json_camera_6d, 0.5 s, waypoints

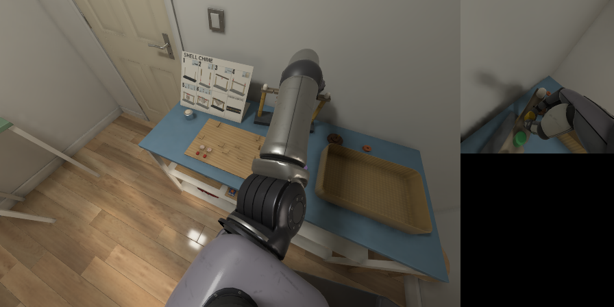R 382 -288 726, 11 24 96, 96 22 -17, 4, tips 13 27 104, 13 51 106, 6 36 58, -9 35 51. Base. Head -55 58. Camera 1490, 0 -53 -85
{"arm": {"position": [0.382, -0.288, 0.726], "rotation": [0.250, -0.946, 0.206, 0.962, 0.218, -0.166], "gripper": 0.004, "thumb": [0.013, 0.027, 0.104], "index": [0.013, 0.051, 0.106], "middle": [0.006, 0.036, 0.058], "ring": [-0.009, 0.035, 0.051]}, "base": [0.000, 0.000, 0.000], "head": [-0.961, 1.011]}

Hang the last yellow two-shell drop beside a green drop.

{"arm": {"position": [0.383, -0.289, 0.729], "rotation": [0.246, -0.947, 0.204, 0.962, 0.214, -0.167], "gripper": 0.000, "thumb": [0.014, 0.033, 0.103], "index": [0.014, 0.045, 0.104], "middle": [0.006, 0.036, 0.058], "ring": [-0.009, 0.035, 0.051]}, "base": [0.000, 0.000, 0.000], "head": [-0.960, 1.011]}
